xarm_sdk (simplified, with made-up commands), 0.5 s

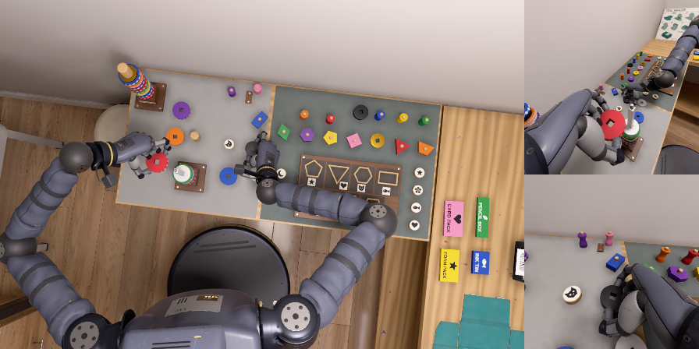R 520 -160 1, 26 42 -87, 86 -52 0, 26, tips 16 19 107, 16 75 107, 6 45 63, -10 42 56, -22 42 51. L 472 82 252, -36 -32 -87, -66 75 0, 33, tips 16 -14 110, 16 -79 110, 6 -45 63, -10 -42 56, -22 -42 51. Base. Camera 333 -174 1458, 7 -1 -100, -9 -100 0
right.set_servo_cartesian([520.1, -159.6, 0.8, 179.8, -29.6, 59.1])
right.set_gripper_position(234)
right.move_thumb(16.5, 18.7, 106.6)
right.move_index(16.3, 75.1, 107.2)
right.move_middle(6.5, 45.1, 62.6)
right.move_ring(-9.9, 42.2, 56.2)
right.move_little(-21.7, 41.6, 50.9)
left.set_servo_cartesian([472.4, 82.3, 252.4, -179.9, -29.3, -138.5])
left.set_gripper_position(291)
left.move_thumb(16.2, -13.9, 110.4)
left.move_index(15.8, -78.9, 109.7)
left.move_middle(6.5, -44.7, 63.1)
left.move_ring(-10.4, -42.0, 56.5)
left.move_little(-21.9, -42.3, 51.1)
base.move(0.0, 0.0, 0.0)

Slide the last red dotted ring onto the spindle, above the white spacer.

right.set_servo_cartesian([519.7, -159.9, -0.5, 180.0, -29.5, 59.0])
right.set_gripper_position(97)
right.move_thumb(16.5, 26.8, 104.7)
right.move_index(17.5, 66.7, 104.9)
right.move_middle(6.5, 45.2, 62.5)
right.move_ring(-10.0, 42.4, 56.0)
right.move_little(-21.3, 41.6, 50.8)
left.set_servo_cartesian([446.3, 38.2, 281.1, -180.0, -29.5, -138.6])
left.set_gripper_position(159)
left.move_thumb(16.8, -23.5, 108.8)
left.move_index(17.2, -69.5, 108.2)
left.move_middle(6.5, -44.2, 63.5)
left.move_ring(-10.1, -41.8, 56.5)
left.move_little(-21.4, -42.0, 51.3)
